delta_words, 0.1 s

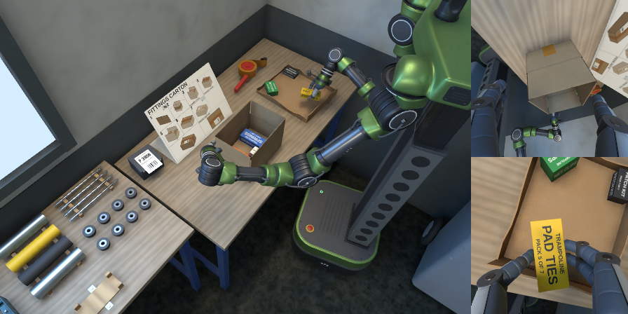R 400 1264 1304, -27 95 19, 31 -10 94, 40, tips 0 -29 145, 12 29 146, -12 29 146. L -39 1117 791, 36 78 52, -58 -25 77, 126, tips 0 75 146, 12 -74 147, -12 -74 146. Base. Camera 1368, 0 82 58, 100 -1 0

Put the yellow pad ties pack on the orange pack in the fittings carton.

R left 9 up 8 near 7 cw 1 close 15t500509498i500491498m500491498 L right 0i500500500m500500500 B500500500
